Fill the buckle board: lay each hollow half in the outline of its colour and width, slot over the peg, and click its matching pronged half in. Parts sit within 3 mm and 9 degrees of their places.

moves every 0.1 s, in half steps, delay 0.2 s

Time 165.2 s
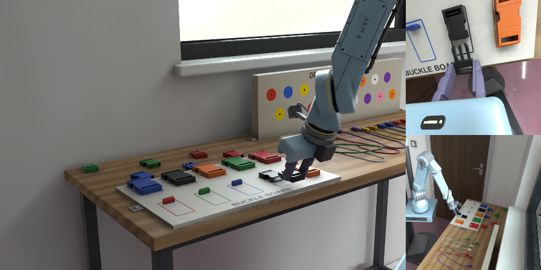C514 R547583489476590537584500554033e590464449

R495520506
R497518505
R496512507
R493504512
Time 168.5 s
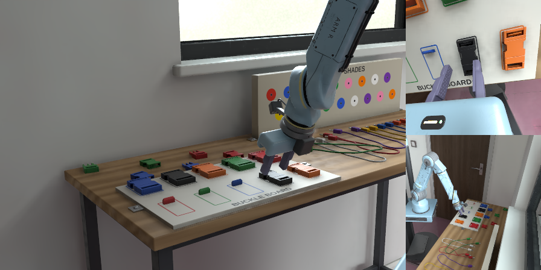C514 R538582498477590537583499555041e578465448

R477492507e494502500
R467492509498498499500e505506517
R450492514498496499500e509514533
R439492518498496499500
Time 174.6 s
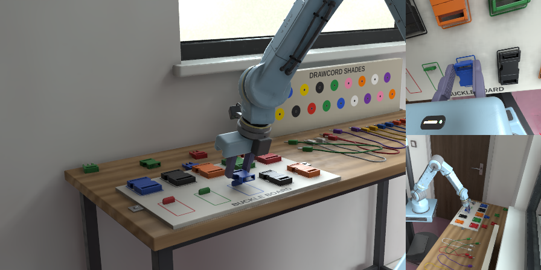C514 R518583495482594529584499555033e572471456

R499514502
R500516500
R499516498
R501514502
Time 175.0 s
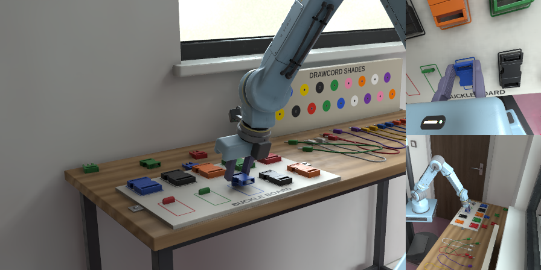C514 R518586495481594529584500555033e570472457

hold
R500502500
hold
hold
R500500500500500500510
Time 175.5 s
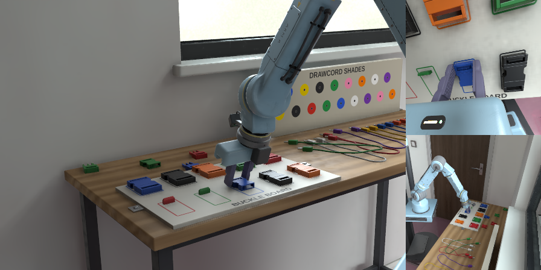C514 R518588496481594529584500555033e568473457

R500500500500500500508
hold
hold
R501494502
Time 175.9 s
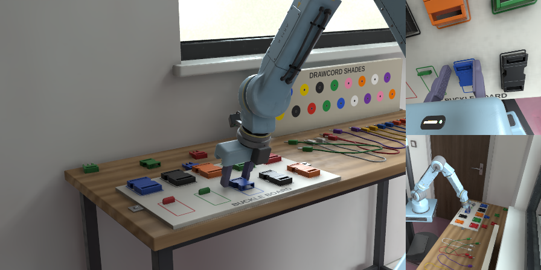C514 R518588496481594529584500555041e568473457

R502480501
R492470517
R474468541499500498500
R458476564497500497500
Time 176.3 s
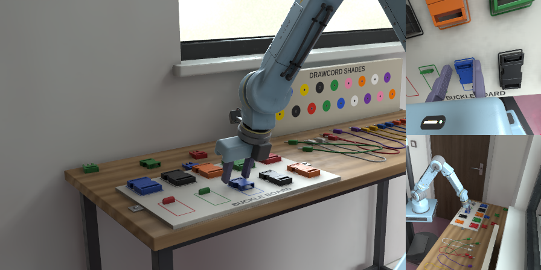C514 R518585496481594529584500555041e570472457

R451484575495500497500
R448494578495502497500
R448500578495502497500
R447506576495502497500
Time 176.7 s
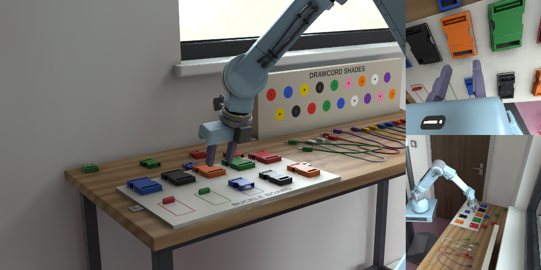C514 R508581512484595527584499554041e573480469

R452512570495500497500
R462514555495500497500
R475516536
R487512518
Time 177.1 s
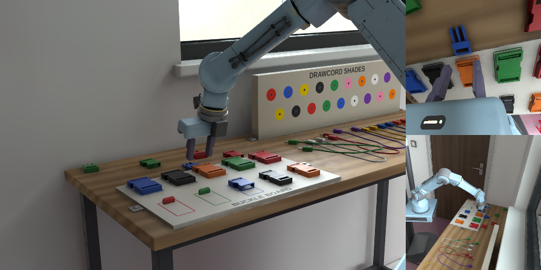C514 R497583527486596522584500554041e567494480

hold
hold
hold
hold
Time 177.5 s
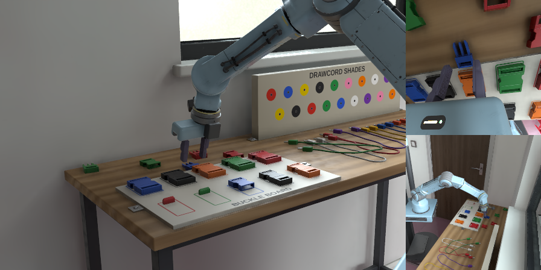C514 R496585529486596522584499554041e565496481

R500510500499500498500
R500522500
R500528500
R499524498
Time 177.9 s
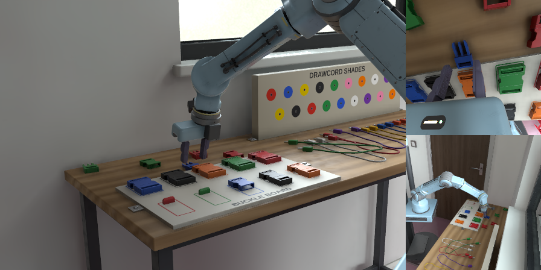C514 R496587529487597522584499554041e565497482

R497516497
R495508497
hold
hold
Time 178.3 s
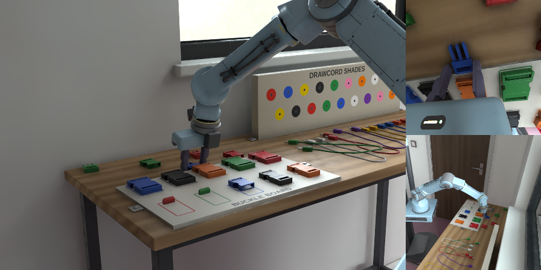C514 R495591529487597522584499554041e563499483

R501500502500502500482
R500500500
hold
hold
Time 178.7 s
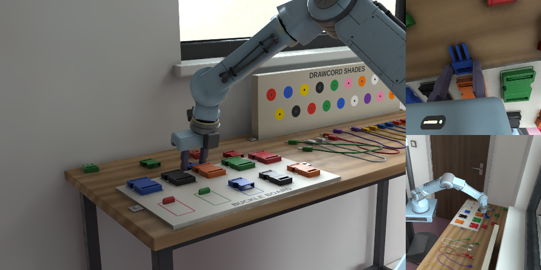C514 R495591529487597522585499553034e563499483

hold
hold
hold
hold
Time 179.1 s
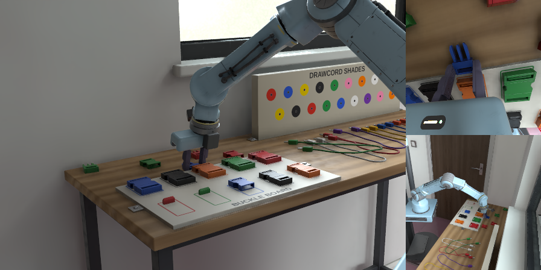C514 R495591529487597522585499553033e563499483

R502480499
R505462494
R517452474
R532460451500498500500
R545470433e541440463
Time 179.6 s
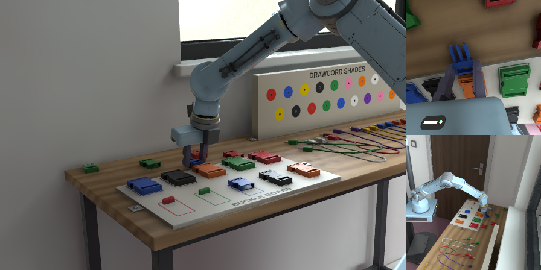C514 R496585528487597522585499553033e566494480

R552484422
R556492419
R553496418
R556500419
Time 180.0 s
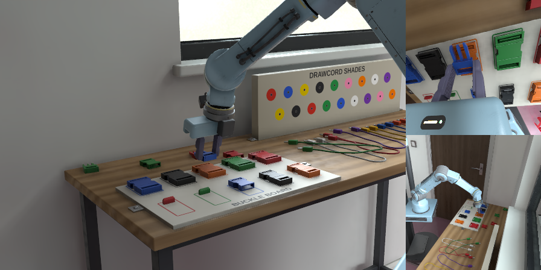C514 R506580513487596523584499554033e573481470

R555502417
R556506419498498501500
R554508420
R551514425
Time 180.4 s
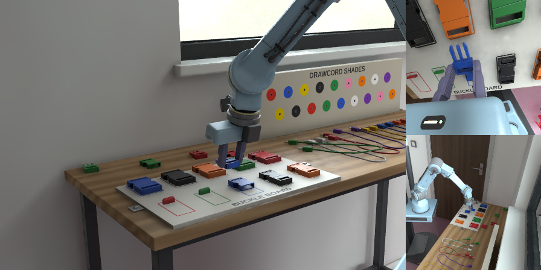C514 R518580495486597522584499554033e578471458

R545518431
R532518453
R519514472
R509508487
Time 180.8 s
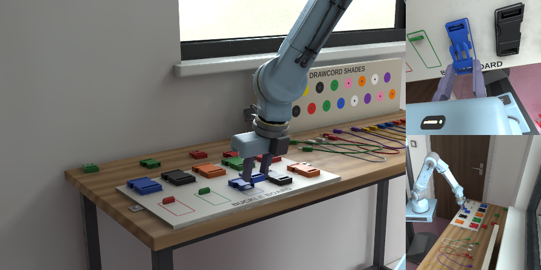C514 R528582480486597522584500554033e577465448

hold
hold
hold
hold
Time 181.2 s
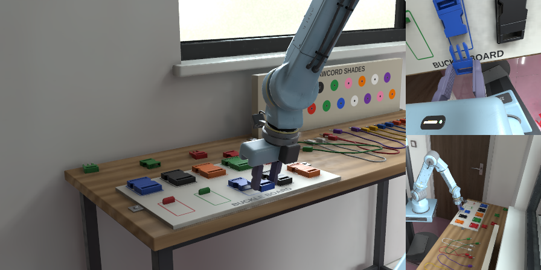C514 R530584477486597522584500554033e576465447

R497508505499500498500
R496516507
R495520506499500498500
R497518503
R494512508
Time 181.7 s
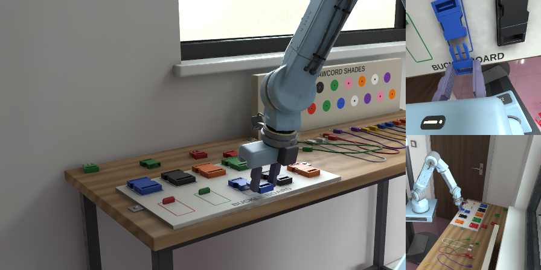C514 R529586478487597521584499554033e574467449

R491504513
R489500518
R486500523
R486500523
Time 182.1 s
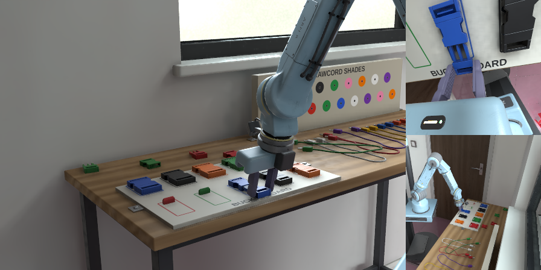C514 R528588480487597521584499554033e573468452

R487500520
R490500515
R493500512
R496500507
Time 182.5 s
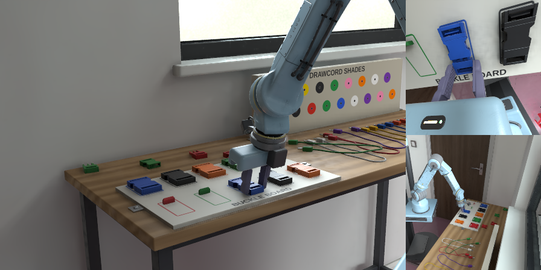C514 R525588485487597521584499554033e573470455

hold
hold
R500500500
R503500497
R503500495
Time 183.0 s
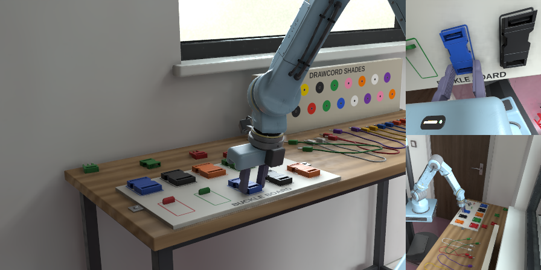C514 R525588485488597521584499555033e573470455

hold
R501500498
hold
hold
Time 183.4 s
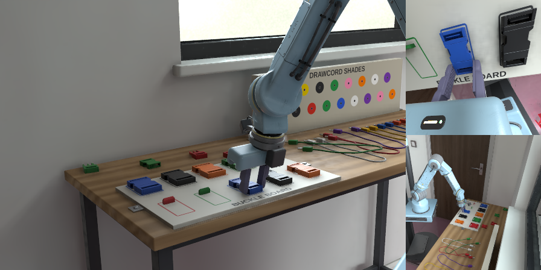C514 R525588485487597521584499554033e573470455

R500500500
R500500500498500501510
R500500500498500501508
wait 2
R501498502
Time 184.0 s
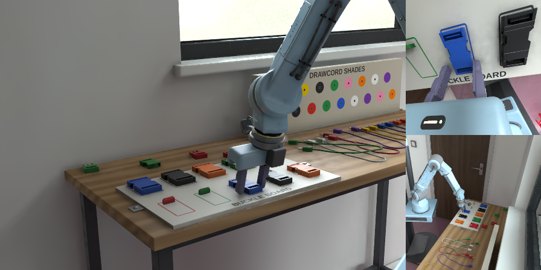C514 R525588484487597521584500554041e573470455

R501484502
R496470507
R473466531502500501500
R446468557504500501500
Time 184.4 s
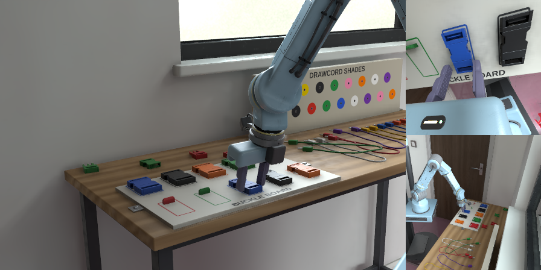C514 R525585485487597521584500554041e576469455

R429476571507498502500e489530543
R422482577508496506500e480538547
R423490579509498508500
R420494577509498508500
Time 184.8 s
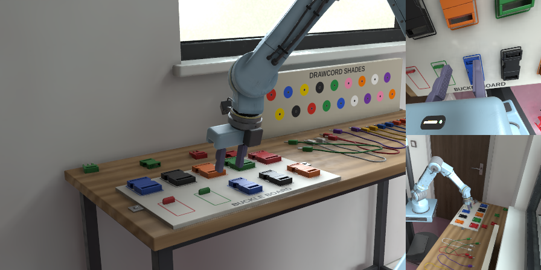C514 R511579500485596525583499555041e574475463

R419498580510496505500
R421500579510496505500
R420502577510498507500
R422504577510498507500
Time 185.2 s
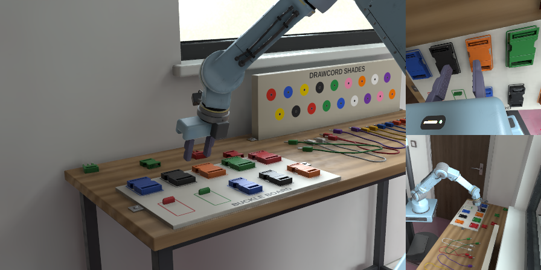C514 R493579517480593530582499557041e566486472

R420506577510496507500
R420510577510498505500
R425516572508498506500
R433520563509496508500
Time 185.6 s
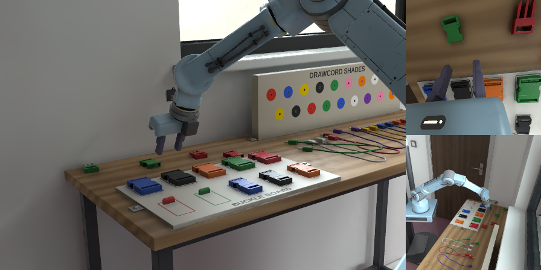C514 R477580534475590536581499558041e555500479

R453518547508498506500
R472516527507498504500
R484508511
hold
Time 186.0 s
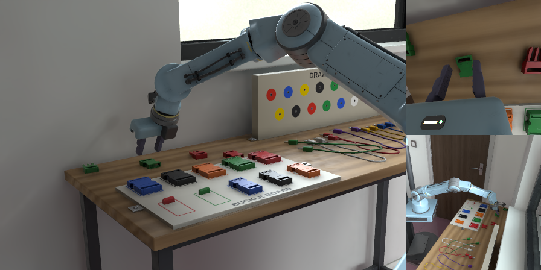C514 R466584544471587540580499560041e547513483

R500500500
hold
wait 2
R500512500
R500522500500502500500
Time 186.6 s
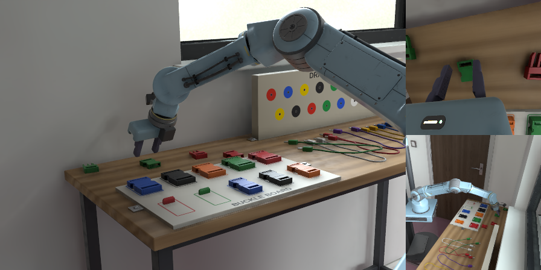C514 R465584544471587541580499560041e547514483

R500528500
R500524500
R498516499
R495506497
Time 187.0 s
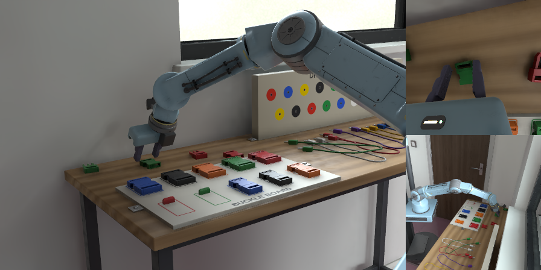C514 R466589544471587541581499559041e546516484

hold
hold
R500500500500500500482
hold
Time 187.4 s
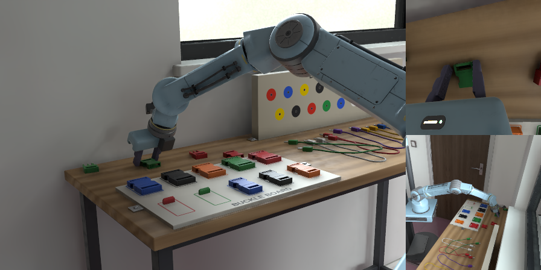C514 R465590544471587541581499559041e545517484

hold
hold
hold
hold
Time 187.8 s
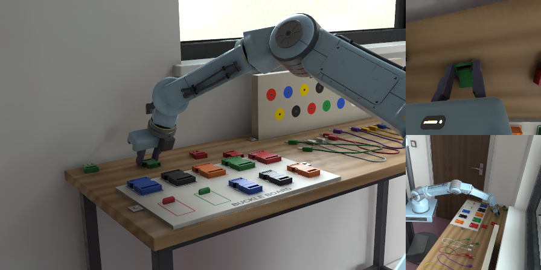C514 R465590544471587541581499559033e545517484

hold
hold
R499480498
R503462495
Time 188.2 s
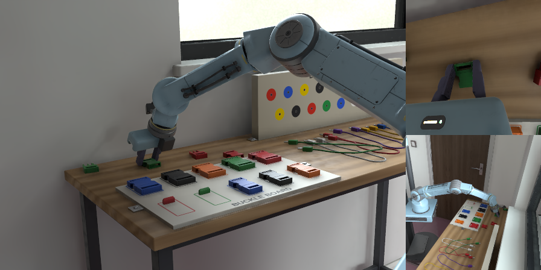C514 R465590544471587541581499559033e545517484

R516452470
R533458442
R548466420
R555482411499502498500
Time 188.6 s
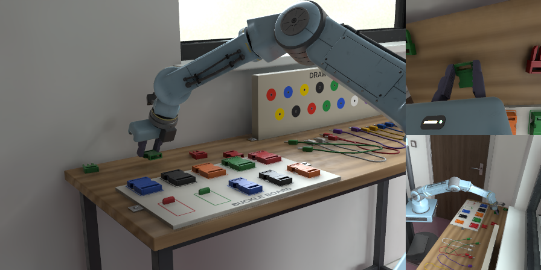C514 R467583540471586541581499559033e548511482

R557494409499504498500
R556496407e523426441
R556500407498504499500
R556502407
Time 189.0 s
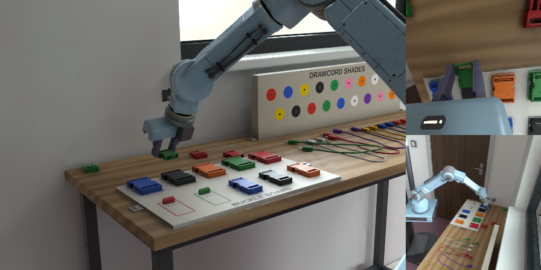C514 R480578518472586542582499558033e555487467

R556506405500502500500
R556508407500502500500
R551514410
R546518420500504500500e493472442
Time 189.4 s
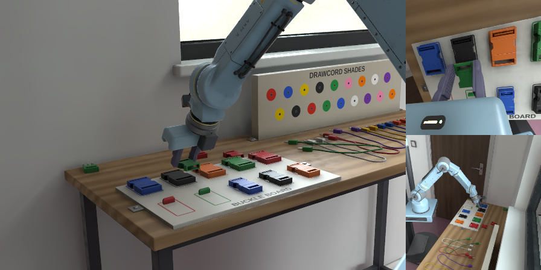C514 R493579498472586542583499556033e556474451

R534520444e495486468
R520516467e496496487
R509510487
hold
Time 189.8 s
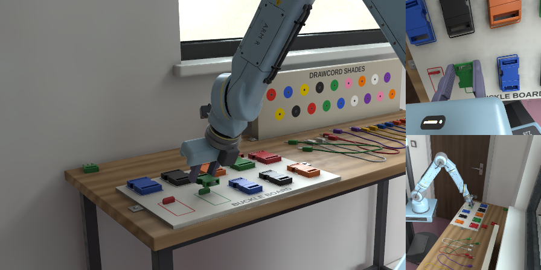C514 R500582485473586542584499555033e555470443

hold
hold
R498504501498500499500
R498510501
R500516500
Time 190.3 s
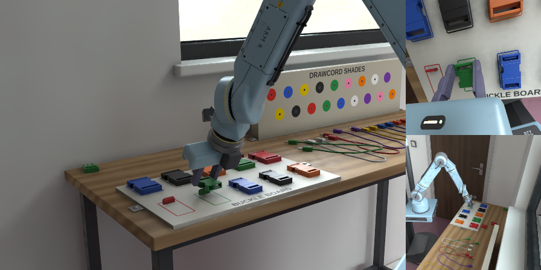C514 R500583484473587542584499555033e555471443

R500516500
R500516500
R500514500
R500508500
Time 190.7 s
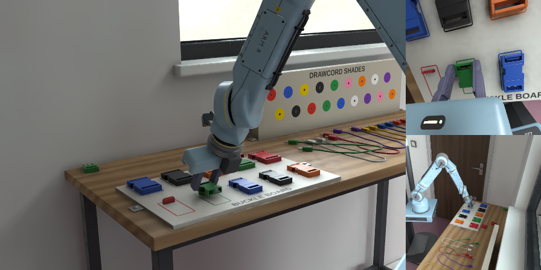C514 R500586484473587541584499555033e553472445

hold
hold
R500500500500500500510
R500500500500500500508
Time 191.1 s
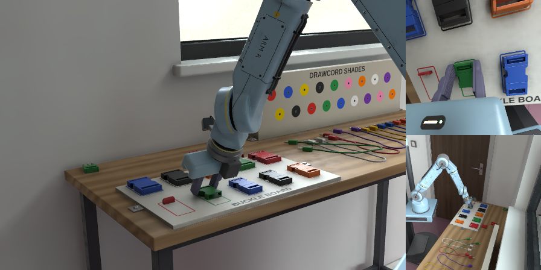C514 R500588484473587541584499555033e553473446

hold
hold
R500492500
R502478501
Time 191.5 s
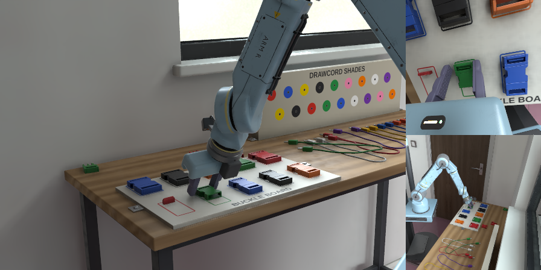C514 R500588484473587541584499555041e553473446

R489468513
R461468530502502499500e502502508
R438472543502502501500e499518534
R426480555502504501500e486530544
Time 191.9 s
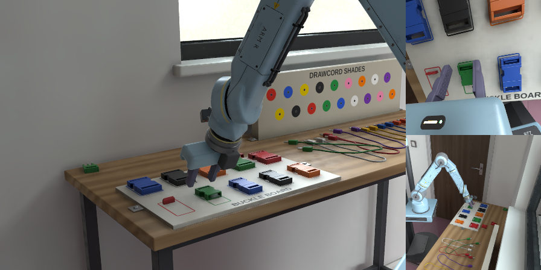C514 R496582487474587542584499554041e554472444

R416486562505506503500e471540544
R410492563505506503500
R411494565505506503500
R411498565505506503500
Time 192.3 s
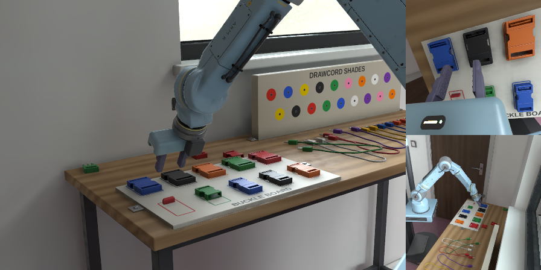C514 R479579500474585546586499551041e549480454

R408500564505506503500
R411502565507506504500
R410506563507504504500
R417508559505504503500
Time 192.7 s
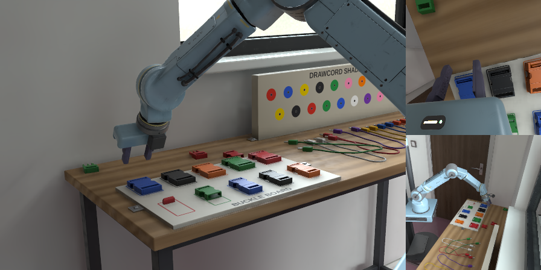C514 R460579515475583550588498547041e538495462

R421510556505506503500
R432510547506504505500
R445512539505504503500
R454512536505504503500
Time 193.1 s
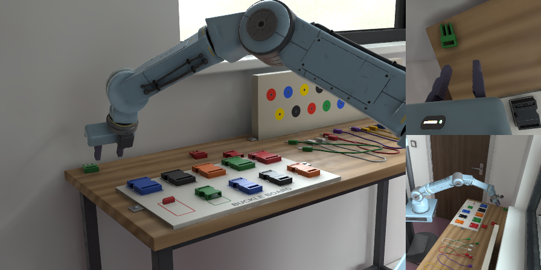C514 R443581526475581553590499544041e527515466

R457516531
R467516524505502503500
R480512516
R489506505
